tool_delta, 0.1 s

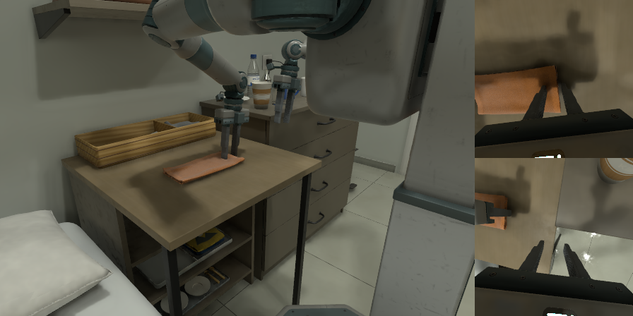R 172 288 1134, -12 98 -13, 68 18 71, 51. L -32 385 1010, -9 99 -9, 69 12 71, 37. Base. Camera 1160, 0 37 93, 100 1 0

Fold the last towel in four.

R500500500500500500500 L500499502501499500497 B500500500
